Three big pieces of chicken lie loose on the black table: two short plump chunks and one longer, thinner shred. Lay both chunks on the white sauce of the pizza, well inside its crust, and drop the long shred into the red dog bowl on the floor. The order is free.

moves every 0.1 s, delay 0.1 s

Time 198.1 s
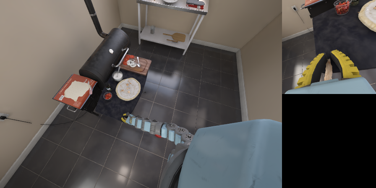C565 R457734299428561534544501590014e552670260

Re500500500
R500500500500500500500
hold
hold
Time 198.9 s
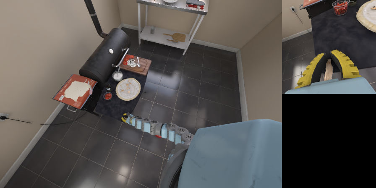C565 R457734299429561535545500589014e552670260

R497500502
R495500503
R495500503
hold
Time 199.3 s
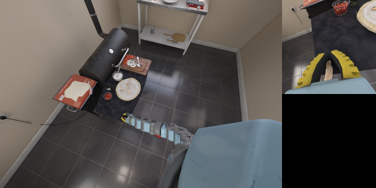C565 R456734300429560535545500589014e551670261

hold
R500500500500500500536
hold
hold
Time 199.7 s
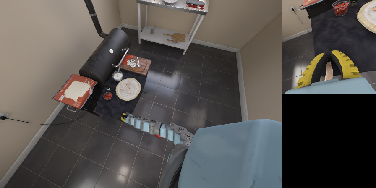C565 R456734300429561535545500589021e551670261

hold
R501500500
R505497496500501500497
R509495492500503500500
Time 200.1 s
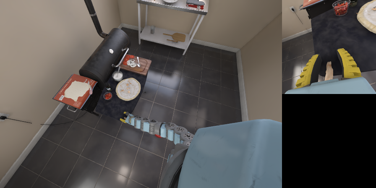C565 R456734300429561535545500589051e551670261

R512497489500504501500
R513498488500504501500
R514500486500504500500
R514501487500503500500
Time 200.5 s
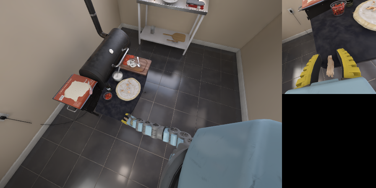C565 R461732295431560539550500587049e555671252

R513503489500503500500
R511505491500503500500
R506507494
R502508497497503502500
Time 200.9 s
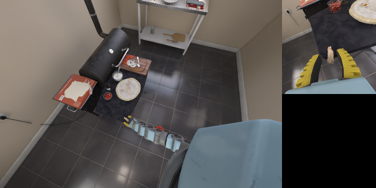C565 R466734290433560543554500584049e559673242

R500506500486513509500
R500502499473524517500
R501500500467529522500
R500500500465531523500
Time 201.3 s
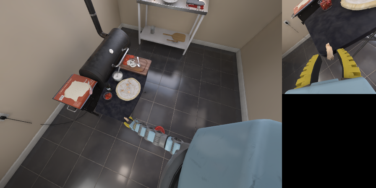C565 R467736289433560543568526569049e558675238

R500500500464532523500e490506480
R500500500465532523500
R500500499467530521500
R500500500471526519489
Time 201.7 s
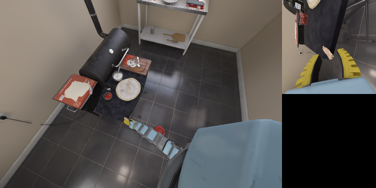C565 R467736290433559544568574504049e554678230

R497500502483516511500
R496500504494505503500
R496500504
hold
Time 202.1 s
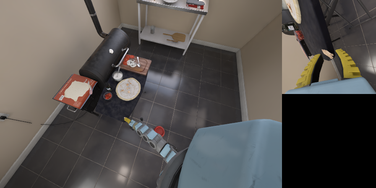C565 R466736290433560544549580466039e549679225

hold
R500500500501500500461
hold
hold
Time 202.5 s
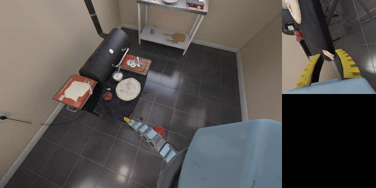C565 R465736291433560544550580467027e549679226

hold
hold
hold
R500501499
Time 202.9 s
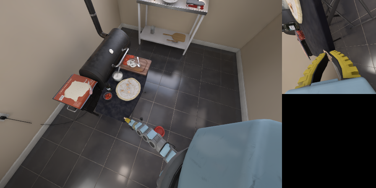C565 R465735291433559545549581468005e549679225

R498493501
R496485502
R492478504
R490475505
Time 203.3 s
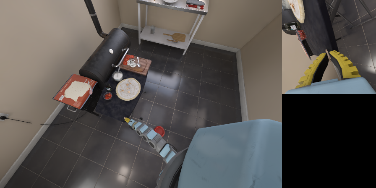C565 R464731292433560545550580467002e547678224

R490476506
R491480505e491497502
R495490503e494499502
Re499500502
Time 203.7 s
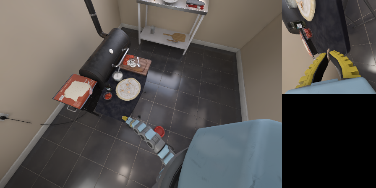C565 R461722294433560545550580467002e543676224

hold
R500499500
hold
hold
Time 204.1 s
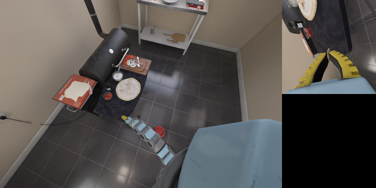C565 R460721294433560544550580467002e543676224

R509503498499503500500
R519505495498506499500
R531509490497510499500e504497469
R539513489497513499500e503496460
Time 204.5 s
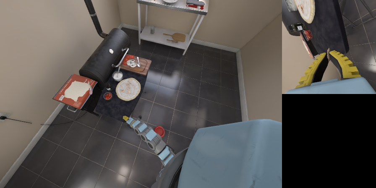C565 R464722293435561546549579464002e544676221

R543517488497515499500
R544520488496516499500
R544523487496517499500
R543525488497517498500
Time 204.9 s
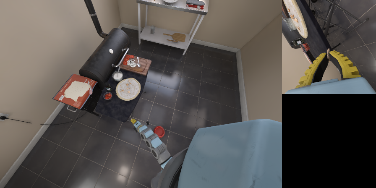C565 R483729287447565555540576449002e547674205

R541528487496517498500
R541529487496517498500
R541528487496516498500e485502478
R540528487496516498500e484503481
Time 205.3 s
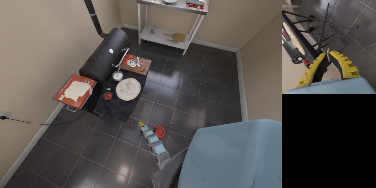C565 R504742281464569563525572435002e545673191

R540529488496517498500e485504486
R541529488496517497500e485505490
R540529487495517497500e485506493
R540528487495517497500e485507495
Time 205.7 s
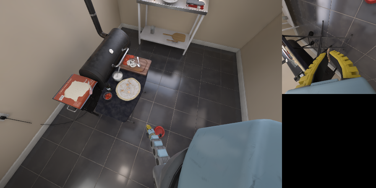C565 R522756275481574565509567427002e542676187

R540528487496517498500e486508498
R541529486495516498500e486509502
R541529487495517497500e486510505
R540529487495517497500e487512508
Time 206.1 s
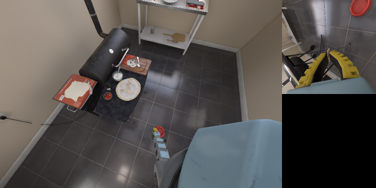C565 R538767270496577563494563423002e541678187

R540528487495517498500e488512512
R540528486495517498500
R539527488495516497500
R536525489495514498500
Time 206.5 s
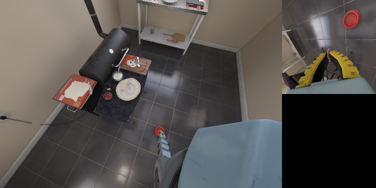C565 R558781263514581557474558423002e540685193

R528520490496512498500
R520513495497509498500
R508506497
R504501499
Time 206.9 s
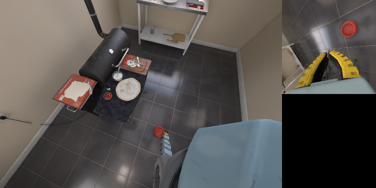C565 R568788260523583550464555425002e540687198

hold
hold
hold
hold
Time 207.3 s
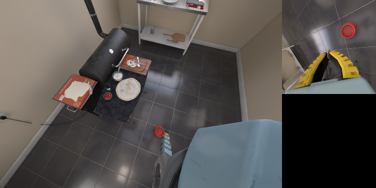C565 R569789260524583549463555425002e539688199

R500501501
R500503501e499504500
R500507500e499507500
R500510500e500511500
R500513500e500514500
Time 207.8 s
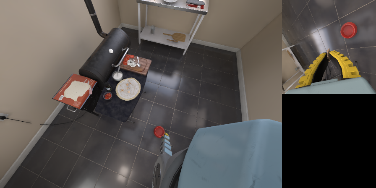C565 R569789260524583549463555425002e539688199

R500517500e500517500
R500520500e501519501
R500523500e501521503
R500523500e501521503
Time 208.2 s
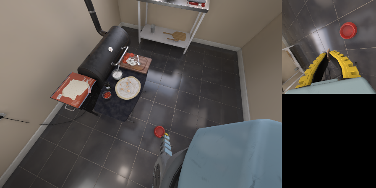C565 R569789260524583550463555425002e540688199

R500522499e500520502
R500520499e499519500
R500519500e499519499
R500519500e499520499
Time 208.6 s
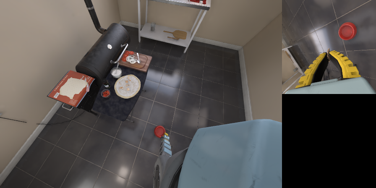C565 R569791260524583550463555425002e540688200

R500520500e500520499
R500521499e500520500
R500521500e501520501
R500519500e500519500
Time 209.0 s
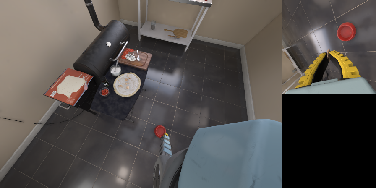C565 R569790260524583550463555425002e540688200

R500518500e499519499
R500518499e499519499
R500519500e500519500
R500519500e500519500
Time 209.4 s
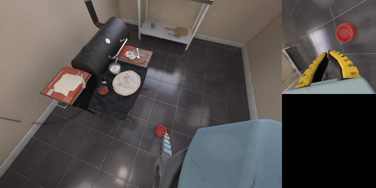C565 R569790260524583549463555425002e540688200

R500519500e500519500
R500518500e500519500
R500519500e500519500
R500520500e501520501
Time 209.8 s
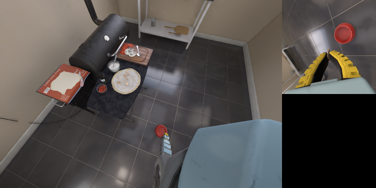C565 R569790260524583549463555425002e540689200

R500518500e500519500
R500517500e499518499
R500520500e500519500
R500520500e500520500
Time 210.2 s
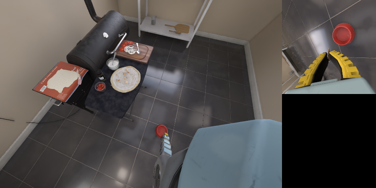C565 R569790260524583549463555425002e540690200

R500519500e500519500
R500519500e500519500
R500519500e500520500
R500519500e500519500
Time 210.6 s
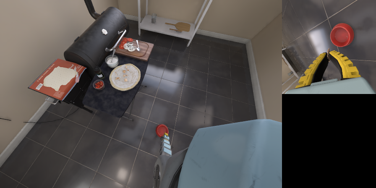C565 R569790260524583549463555425002e540689200

R500519500e500519500
R500520500e500520500
R500520500e500520500
R500519500e500519499
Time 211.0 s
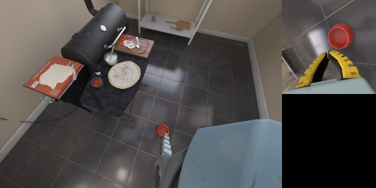C565 R569791260524583550463555425002e540689200

R500520500e500520500
R500520500e500520500
R500519500e500519499
R500516500e499518498
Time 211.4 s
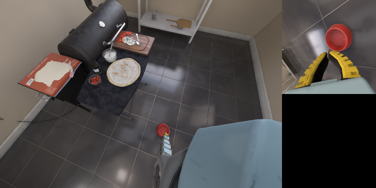C565 R569790260524583550463555425002e540688200

R500514500e497517496
R500510500e498513497
R500506501e500507499
Re501503500
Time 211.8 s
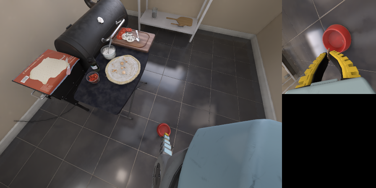C565 R569789260524584549463555425002e539688199

hold
hold
R502505505499500500500
R505510511499500501500
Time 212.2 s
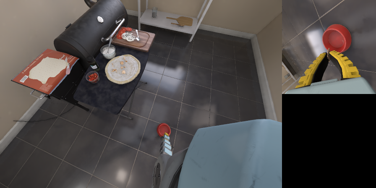C565 R569788260524583549463555425002e539687199

R508514517498500501500
R510517518497501501500
R508517518497501501500
R508517517496501501500
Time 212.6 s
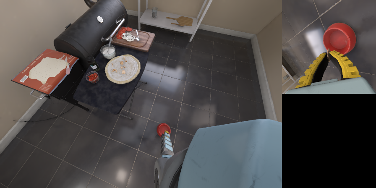C565 R573795267523585548462553424002e547691213

R507514514
R505511511497500500500
R502507504
R500503501
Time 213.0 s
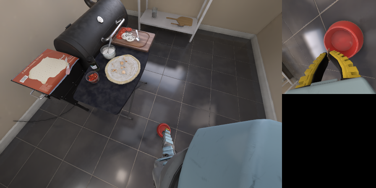C565 R576800273522586546462551423002e550692223

R500502497
hold
hold
hold
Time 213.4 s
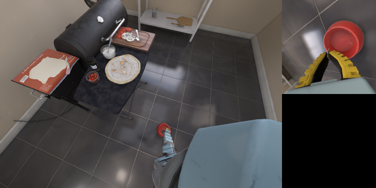C565 R576801274522587545461550422002e550692224

hold
hold
R500500499
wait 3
R500500499500500500529
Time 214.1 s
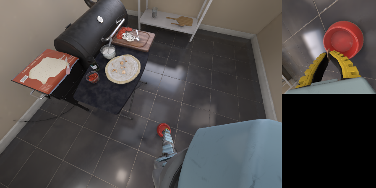C565 R576801273522587545461550422002e550692224

hold
hold
hold
hold
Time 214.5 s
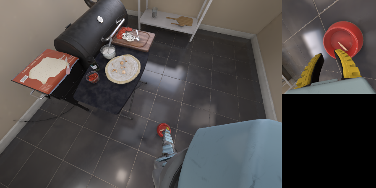C565 R576801273522587545461550422036e550692224

hold
R499500500500500500503
R498496498
R497490495501500500500
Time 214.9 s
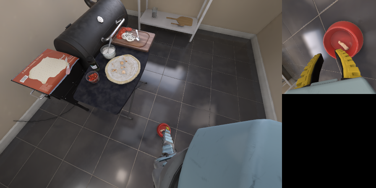C565 R575801273522587545462550422040e550692224

R497485493502500500508
R496481492502500500500
R495478494503500500500
R495478493503500499500
